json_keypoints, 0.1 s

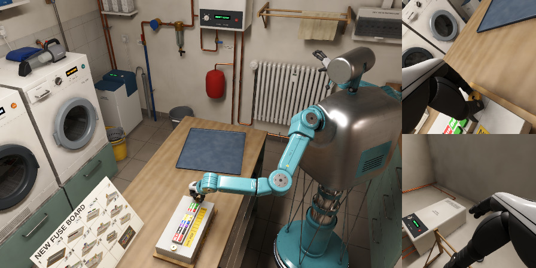R 528 -256 1295, 97 -11 -22, 25 32 91, 96, tips 15 -12 123, 21 106 124, 4 106 125. L 136 730 935, 0 0 -100, -94 -34 0, 7, tips 21 -32 124, 15 -64 125, 7 -45 63. Base. Camera -770 1082 2014, 75 -32 -58, -41 -91 -3
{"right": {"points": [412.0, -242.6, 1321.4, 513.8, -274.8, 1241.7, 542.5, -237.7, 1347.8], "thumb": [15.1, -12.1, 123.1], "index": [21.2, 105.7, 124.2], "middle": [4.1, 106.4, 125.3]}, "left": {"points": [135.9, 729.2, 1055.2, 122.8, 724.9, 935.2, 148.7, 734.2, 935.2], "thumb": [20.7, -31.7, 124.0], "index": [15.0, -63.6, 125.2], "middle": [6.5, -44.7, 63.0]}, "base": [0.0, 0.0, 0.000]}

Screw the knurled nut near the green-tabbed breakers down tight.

{"right": {"points": [412.4, -243.3, 1321.0, 514.3, -275.5, 1241.3, 543.0, -238.5, 1347.4], "thumb": [15.0, -12.0, 123.1], "index": [21.2, 105.6, 124.3], "middle": [4.0, 106.3, 125.3]}, "left": {"points": [137.3, 727.2, 1055.2, 127.3, 724.6, 935.2, 146.7, 729.6, 935.2], "thumb": [13.8, -60.5, 112.0], "index": [21.1, -33.4, 112.0], "middle": [6.5, -44.8, 63.1]}}
